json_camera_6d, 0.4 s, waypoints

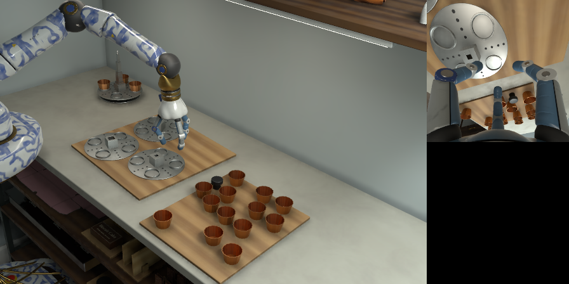R -120 -5 1633, 5 88 48, 99 0 -10, 61, tips 0 -39 146, 33 19 147, -33 19 147. Base. Camera 917, 4 -86 -50
{"arm": {"position": [-0.120, -0.005, 1.633], "rotation": [0.090, -0.483, 0.871, 0.994, -0.003, -0.105], "gripper": 0.061, "thumb": [0.000, -0.039, 0.146], "index": [0.033, 0.019, 0.147], "middle": [-0.033, 0.019, 0.147]}, "base": [0.000, 0.000, 0.000]}

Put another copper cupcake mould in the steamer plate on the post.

{"arm": {"position": [-0.120, -0.005, 1.632], "rotation": [0.088, -0.487, 0.869, 0.995, -0.006, -0.104], "gripper": 0.060, "thumb": [0.000, -0.038, 0.146], "index": [0.033, 0.019, 0.147], "middle": [-0.033, 0.019, 0.147]}, "base": [-0.002, -0.093, 0.000]}
